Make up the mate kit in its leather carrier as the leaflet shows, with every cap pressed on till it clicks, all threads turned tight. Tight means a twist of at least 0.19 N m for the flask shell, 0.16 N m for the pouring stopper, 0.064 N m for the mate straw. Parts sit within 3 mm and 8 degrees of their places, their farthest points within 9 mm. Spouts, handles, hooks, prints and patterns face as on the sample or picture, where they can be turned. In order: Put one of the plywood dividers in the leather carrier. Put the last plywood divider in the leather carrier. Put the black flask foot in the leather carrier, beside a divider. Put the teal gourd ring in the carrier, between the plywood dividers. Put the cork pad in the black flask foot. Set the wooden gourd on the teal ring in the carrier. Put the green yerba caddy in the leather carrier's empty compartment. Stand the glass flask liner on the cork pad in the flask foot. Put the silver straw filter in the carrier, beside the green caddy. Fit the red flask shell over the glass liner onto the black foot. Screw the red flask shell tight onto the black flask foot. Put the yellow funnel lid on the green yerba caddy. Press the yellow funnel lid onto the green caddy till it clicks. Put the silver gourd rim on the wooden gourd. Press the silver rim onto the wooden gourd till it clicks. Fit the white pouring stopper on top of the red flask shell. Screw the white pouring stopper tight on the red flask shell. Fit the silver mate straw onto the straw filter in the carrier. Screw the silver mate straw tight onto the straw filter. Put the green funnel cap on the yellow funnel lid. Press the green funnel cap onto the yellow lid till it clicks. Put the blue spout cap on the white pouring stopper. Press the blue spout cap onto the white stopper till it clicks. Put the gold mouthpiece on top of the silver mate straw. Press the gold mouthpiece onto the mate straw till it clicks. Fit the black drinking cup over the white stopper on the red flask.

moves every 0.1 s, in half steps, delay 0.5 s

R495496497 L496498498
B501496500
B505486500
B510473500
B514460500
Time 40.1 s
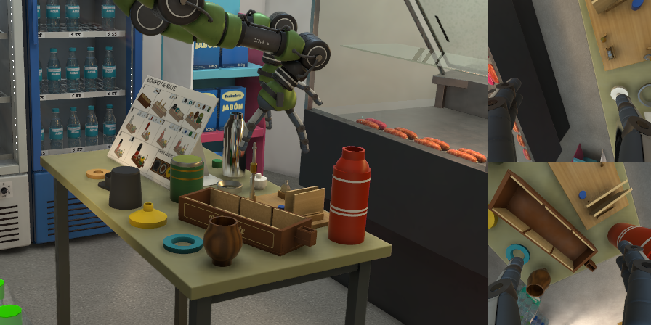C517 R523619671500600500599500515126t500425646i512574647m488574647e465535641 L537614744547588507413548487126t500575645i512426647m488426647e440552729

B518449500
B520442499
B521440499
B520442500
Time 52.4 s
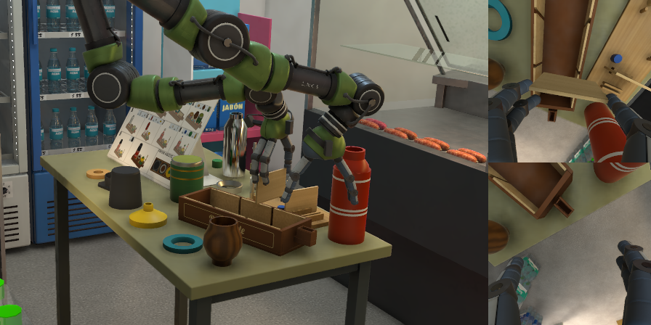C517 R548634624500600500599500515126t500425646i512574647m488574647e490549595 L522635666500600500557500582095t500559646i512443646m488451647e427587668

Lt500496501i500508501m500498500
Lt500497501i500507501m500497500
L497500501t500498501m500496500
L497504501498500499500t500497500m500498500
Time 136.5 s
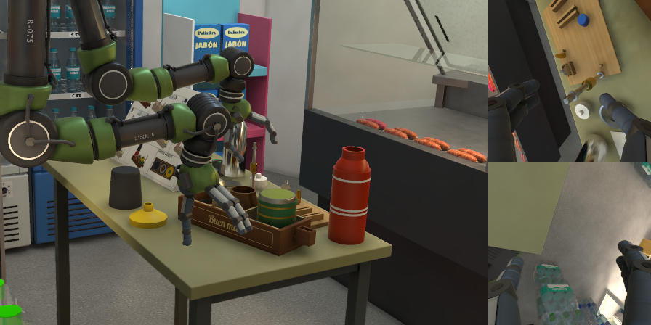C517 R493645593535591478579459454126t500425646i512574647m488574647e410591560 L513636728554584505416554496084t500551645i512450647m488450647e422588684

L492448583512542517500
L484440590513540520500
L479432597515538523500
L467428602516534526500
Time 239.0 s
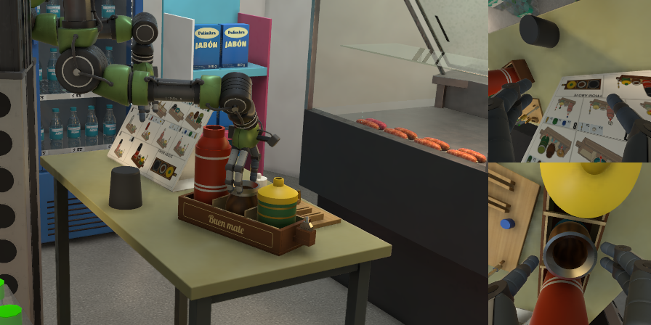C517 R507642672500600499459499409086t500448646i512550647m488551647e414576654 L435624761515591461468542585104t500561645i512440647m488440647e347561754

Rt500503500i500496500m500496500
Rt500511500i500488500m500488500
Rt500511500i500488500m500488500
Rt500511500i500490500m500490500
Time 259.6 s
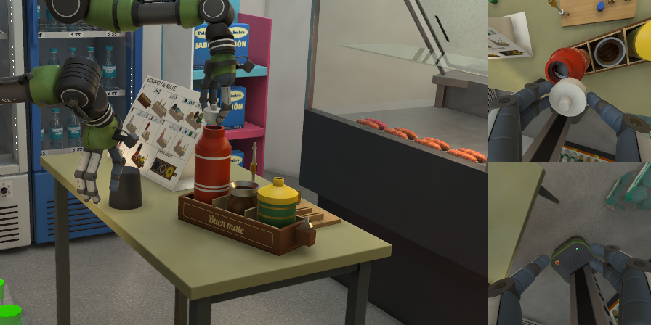C517 R437626595500600500459500409055t500463646i512536647m488535647e344576593 L487602678486596524548528417043t500530645i512471646m488470646e400543691

L496510521497462496500
L498510513499472497500
L498510508499480497500
hold
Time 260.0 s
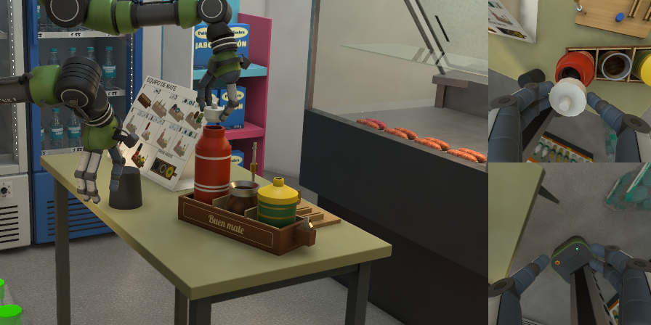C517 R437626595500600500459500409055t500463646i512536647m488535647e344576593 L487603684482597517570525433043t500530645i512471646m488470646e398545694

L496502503500494500500
hold
hold
hold
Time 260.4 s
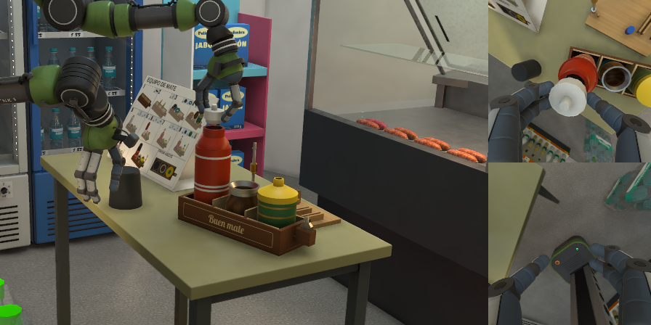C517 R437626595500600500459500409055t500463646i512536647m488535647e344576593 L487605687481597512583523449043t500530645i512471646m488470646e396548696

L497504501
L496508503499500497500
L496512503
L496514503
L497514501
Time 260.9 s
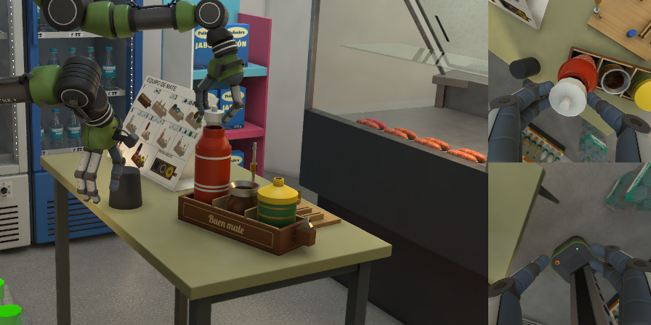C517 R437626595500600500459500409055t500463646i512536647m488535647e344576593 L487605687480597511585523453043t500530645i512471646m488470646e396548696

L497514501
hold
hold
hold
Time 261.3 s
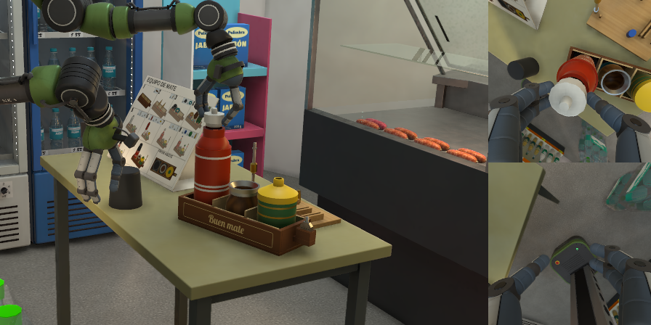C517 R437626595500600500459500409055t500463646i512536647m488535647e344576593 L487607687481598511585522453043t500530645i512471646m488470646e396548696

hold
L496504500500526500500t500482495i500516496m500516497
L494504499500554500500t500473491i500523493m500522494
L494504499500590500500t500472490i500524492m500523493
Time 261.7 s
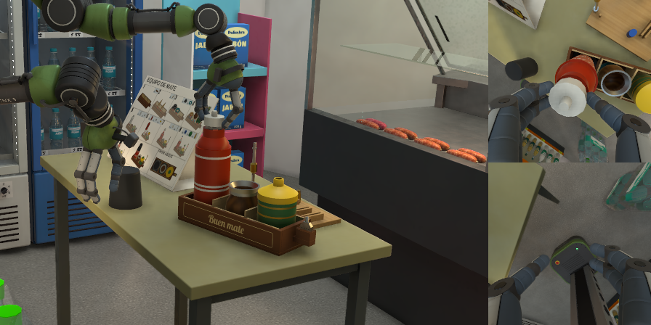C517 R437626595500600500459500409055t500463646i512536647m488535647e344576593 L487609687482598511585521453042t500530645i512471646m488470646e396548696

L492504498500614500500m500524493
L492504498500630500500i500524492
L492504498500638500500
L491504500500640500500
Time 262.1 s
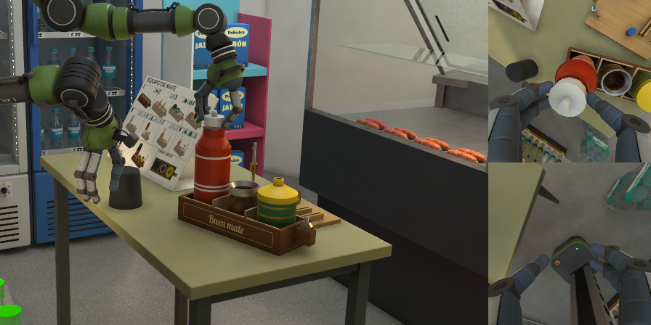C517 R437626595500600500459500409055t500463646i512536647m488535647e345576593 L487609687483598512582521447042t500529645i512471646m488470646e396548697

L490504502500640500500
L492504503500640500500
L492504503499640502500
L494502504501640503500
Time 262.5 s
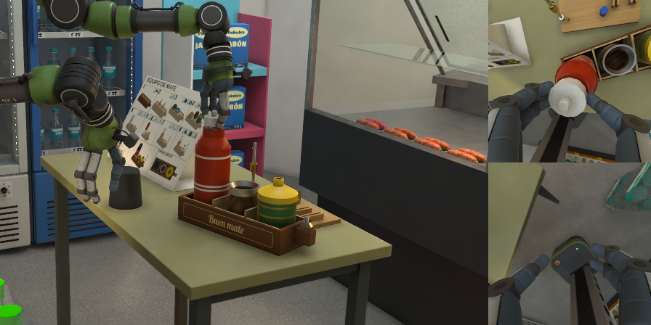C517 R437626595500600500459500409055t500463646i512536647m488535647e345576593 L487609687494598521533521408041t500529644i512471646m488471646e397547697

L494502504502638501500
L495502506502638501500
L496502504500638500500
L496502504500640500500
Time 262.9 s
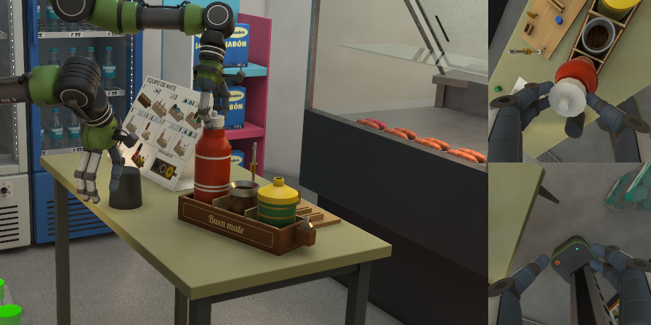C517 R437626595500600500459500409055t500463646i512536647m488535647e345576593 L486609687512598518456522413041t500529644i512471646m488471646e401543697

L496502504500640500500
L497502505501640498500
L500502504501640498500
L500502504501640498500
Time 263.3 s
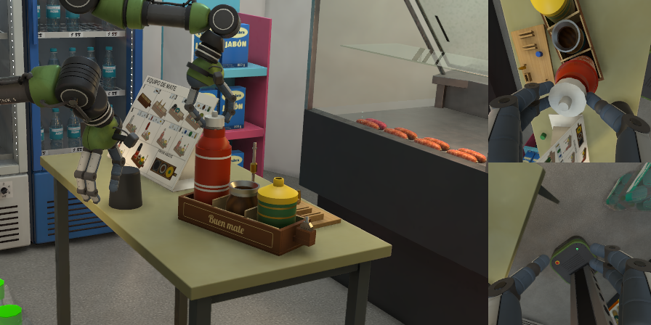C517 R437626595500600500459500409055t500463646i512536647m488535647e345576593 L486609688521598505406522472041t500529644i512471646m488471646e405537696

L501502503501640498500
L501502503501640498500
L502500501501640498500
L502500501501640498500
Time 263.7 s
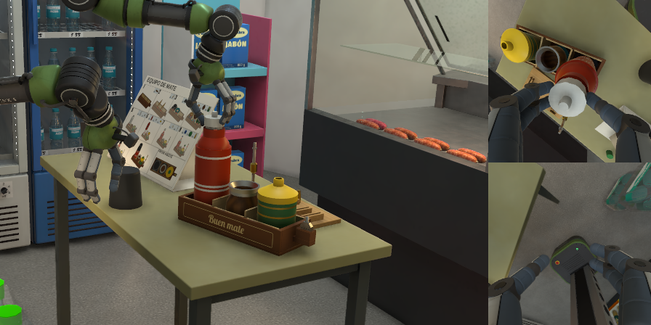C517 R437626595500600500459500409055t500463646i512536647m488535647e345576593 L486609688518598487415522548041t500529644i512471646m488471646e406536695

L501500498499640497500
L501500498499640497500
L499500497499638497500
L499500497499638497500
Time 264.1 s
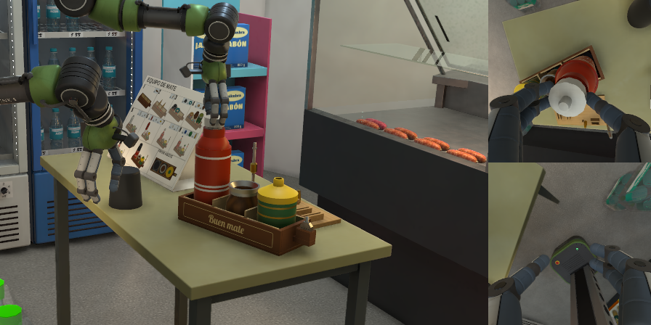C517 R437626595500600500459500409055t500463646i512536647m488535647e345576593 L486609688503598478477522595041t500529644i512471646m488471646e404539693

L500500496499634497500
L499500497498614499500
L499500497498586499500
L498500499498550499500
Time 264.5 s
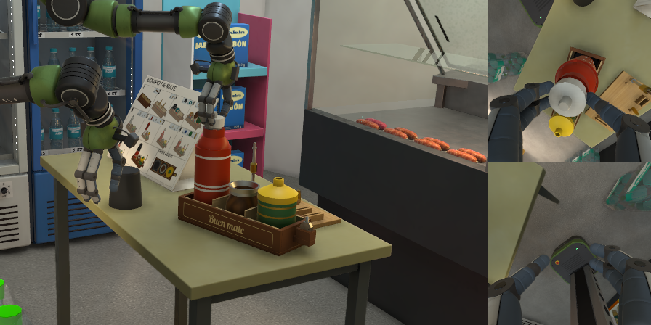C517 R437626595500600500459500409055t500463646i512536647m488535647e345576593 L487609688486598483554522581041t500529644i512471646m488471646e399544693

hold
hold
hold
hold
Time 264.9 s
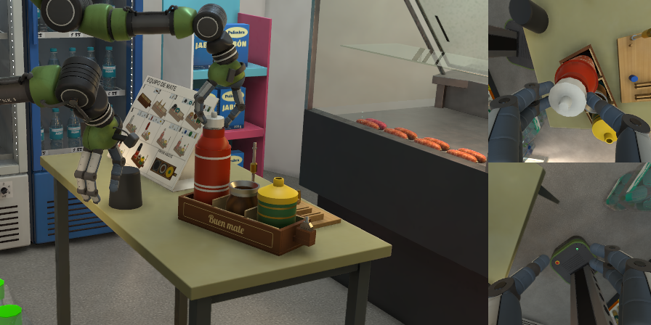C517 R437626595500600500459500409055t500463646i512536647m488535647e344576593 L487609688479598496595521524041t500529644i512471646m488471646e396548695

Lt500486496i500513497m500512497
Lt500501500i500501500m500501500
Lt500501500i500499500m500499500
Lt500502500i500497500m500497500
Lt500503500i500496500m500496500
Lt500507500i500493500m500493500
L497498501500502500500t500507500
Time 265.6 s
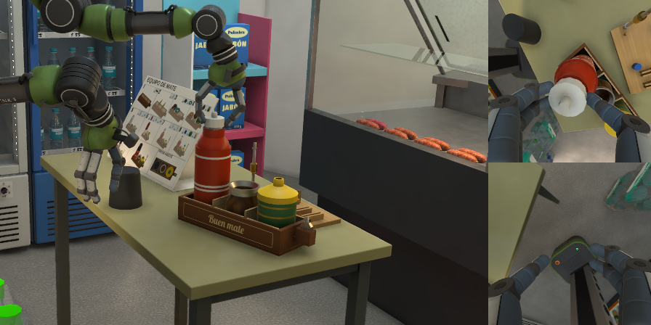C517 R437626595500600500459500409055t500463646i512536647m488535647e345576593 L487609688479598499597521509043t500530644i512470646m488470646e395549695

Lt500505501
Lt500502501
hold
L497498501500486500500
L496498503500464500500
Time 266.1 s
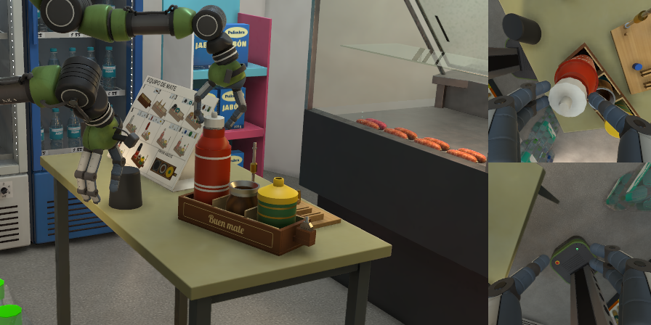C517 R437626595500600500459500409055t500463646i512536647m488535647e345576593 L487610688479598499597521509055t500536645i512465646m488464646e395549695

L496498503500432500500
L496498504499402502500
L496498504500380500500
L496498504500370500500
L494498504500366500500
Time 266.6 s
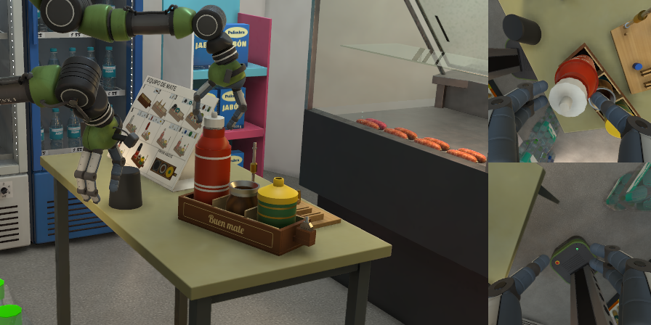C517 R437626595500600500459500409055t500463646i512536647m488535647e344576593 L487609688479598499597521510060t500539645i512462646m488462646e395549695

L494496504500366500500
L494496504502366501500
L495496502502366501500
L493496501500366500500
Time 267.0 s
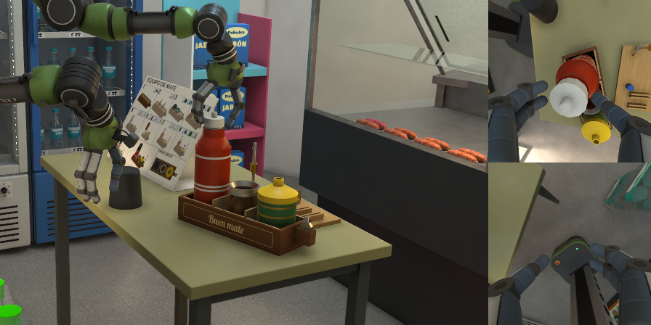C517 R437626595500600500459500409055t500463646i512536647m488535647e344576593 L487609688481597488581522555060t500539646i512462646m488462646e397547694

L494498499500366500500
L493498501500366500500
L494498499499366502500
L494496499499366502500
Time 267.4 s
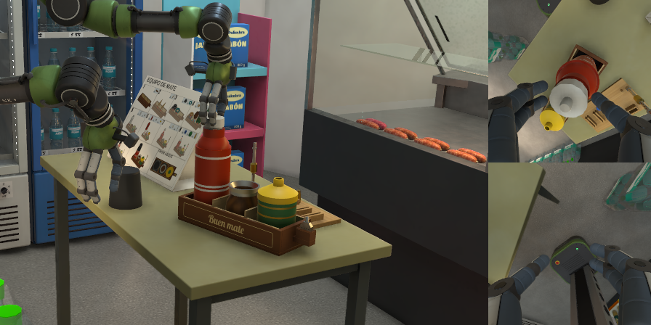C517 R437626595500600500459500409055t500463646i512536647m488535647e344576593 L486609688495597478518522596060t500539646i512462646m488462646e400544693

L495496497499366502500
L496496498500366500500
L495498497500366500500
L495498497499366502500
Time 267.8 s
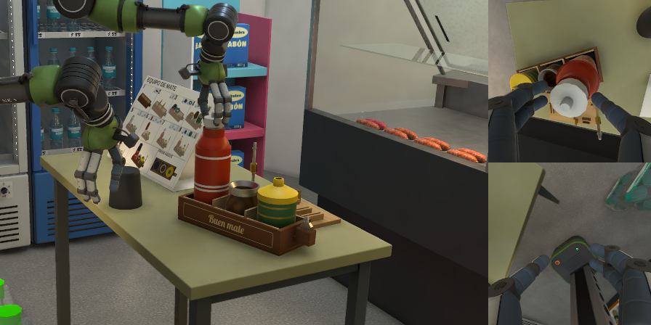C517 R437626595500600500459500409055t500463646i512536647m488535647e344576593 L486609688512597481444522580060t500539646i512462646m488462646e403539693

L496498498499366502500
L498496499499366502500
L498496499500366500500
L498496499500366500500
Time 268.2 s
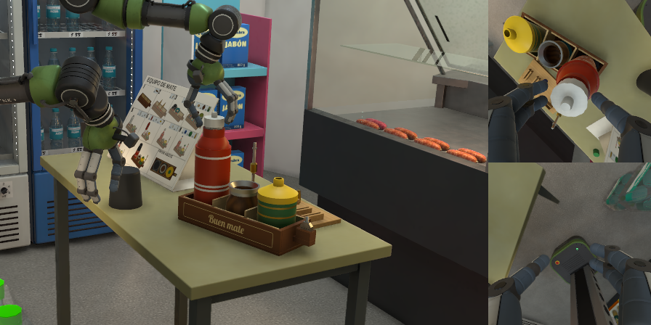C517 R437626595500600500459500409055t500463646i512536647m488535647e344576593 L486609687522597495404522517060t500539646i512462646m488462646e405537695

L498498499500366500500
L500498500498366499500
L500498500498366499500
L502496501498366499500
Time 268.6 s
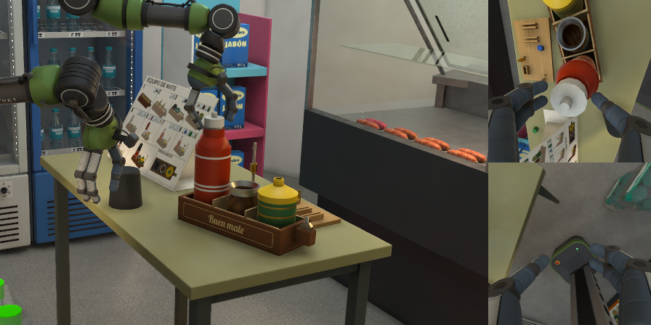C517 R437626595500600500459500409055t500463646i512536647m488535647e344576593 L486609687518597513421522444060t500539646i512462646m488462646e404539696

L502498501500366500500
L501498503500366500500
L501498503500366500500
L501498503498380499500
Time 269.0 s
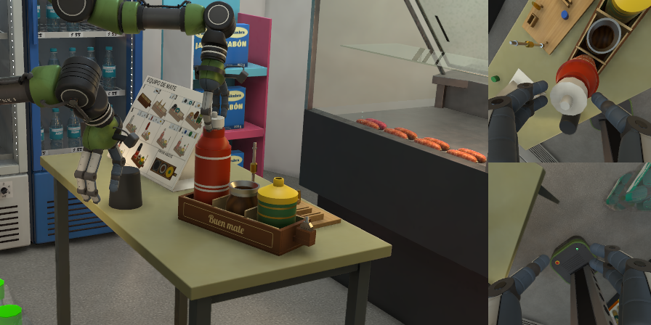C517 R437626595500600500459500409055t500463646i512536647m488535647e344576593 L486609687504597522484523404060t500539646i512462646m488462646e401543697

L499496502498402499500
L497498501498434499500
L497498501
hold
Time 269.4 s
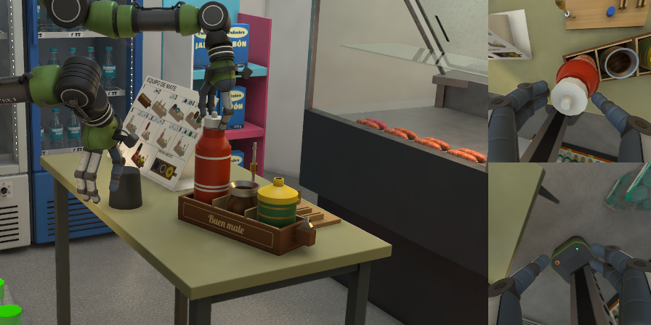C517 R437626595500600500459500409055t500463646i512536647m488535647e344576593 L487609687486597519558523422060t500539646i512462646m488462646e398546697

hold
hold
Lt500496500i500504500m500504500
L496500500t500495500i500505500m500505500
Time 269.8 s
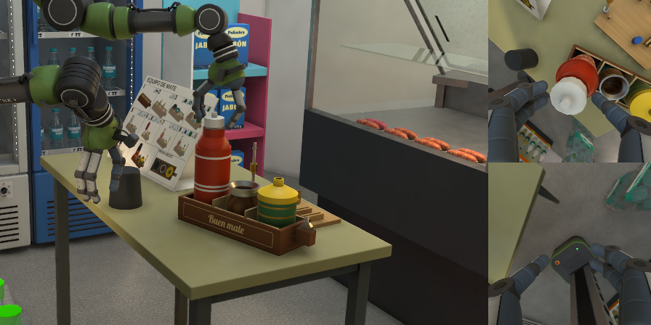C517 R437626595500600500459500409055t500463646i512536647m488535647e344576593 L487608688479597506592522469060t500539646i512462646m488462646e396548696

Lt500495500
Lt500495500i500505500m500505500
Lt500495500i500505500m500505500
Lt500495500
Lt500500499i500505500m500505500
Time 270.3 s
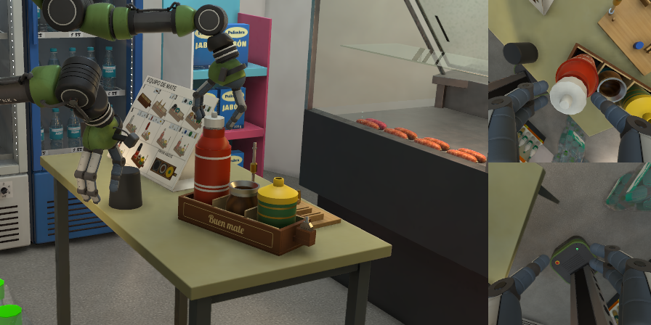C517 R437626595500600500459500409055t500463646i512536647m488535647e344576593 L487608687478597505594522474057t500537646i512464646m488464646e396548696

Lt500499499i500501500m500500501
Lt500487497i500508499m500508499
L497498501500502500500t500475493i500516496m500516496
L497498501500524500500t500469489i500523493m500523493
L496498500500550500500t500471489
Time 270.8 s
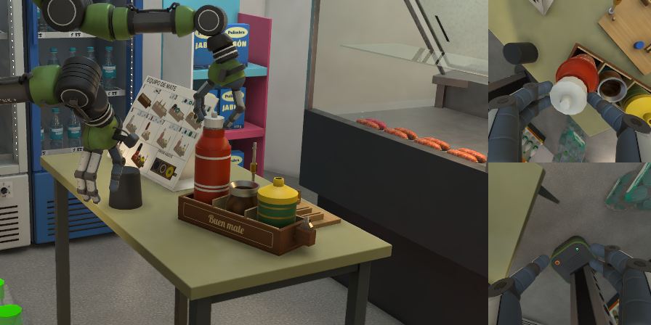C517 R437626595500600500459500409055t500463646i512536647m488535647e344576593 L487609687478597505594522474046t500532645i512470647m488470647e396548696

L494498499500584500500t500471489i500525492m500524492
L494498499500610500500
L495498497501626498500
L495498497501632498500
L494498499500634500500
L493498501500634500500
